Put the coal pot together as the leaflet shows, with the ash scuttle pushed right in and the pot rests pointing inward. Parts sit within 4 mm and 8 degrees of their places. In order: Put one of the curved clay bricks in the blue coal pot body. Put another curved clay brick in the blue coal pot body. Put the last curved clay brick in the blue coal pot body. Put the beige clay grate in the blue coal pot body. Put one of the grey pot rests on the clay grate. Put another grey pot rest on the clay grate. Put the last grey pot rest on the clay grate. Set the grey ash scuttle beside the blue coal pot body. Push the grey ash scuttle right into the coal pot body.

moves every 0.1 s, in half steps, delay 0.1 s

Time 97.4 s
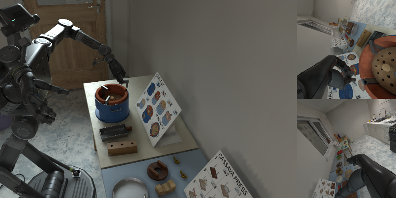C537 R435632413589546492490502401096t515488623i521606624m504606625r487607622l472604602e338638398 L468742610551586504473511596007t515465624i525444626m507442625r490458556l478458551e373676661

hold
hold
L500498498t503483494i497509496r500499500
hold
L500500498
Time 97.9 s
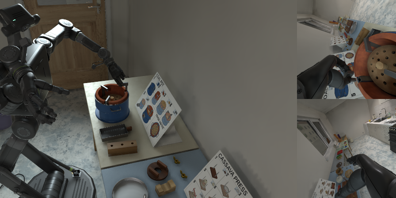C537 R436632413589546492490502401096t515488623i521606624m504606625r487607622l472604602e338638398 L468745611551586504472512595007t515465624i524444626m507442625r490457556l478458551e373677661

L500510498498498502500
L500522498496494502500
L500524498
L502520498498496500500
L502514498
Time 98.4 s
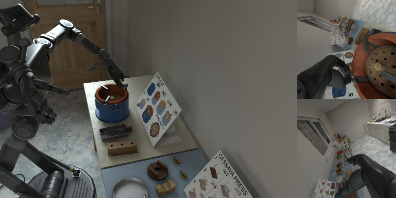C537 R436632413589546492490502401096t515488623i521606624m504606625r487607622l472604602e338638398 L467749611550586504469513594007t515465624i523444626m507442625r490457556l478458551e374678661

L502514498
L502514498
L502518500
L502524500
L502530500
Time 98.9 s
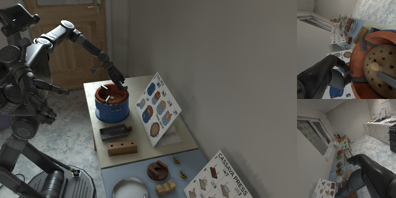C537 R436632413589546492490502401096t515488623i521606624m504606625r487607622l472604602e338638398 L467753611550586504469514594007t515465624i523444626m507442625r490457556l478458551e376679660

L500532500
L500530500e514506496
L500518500
hold
L500502498
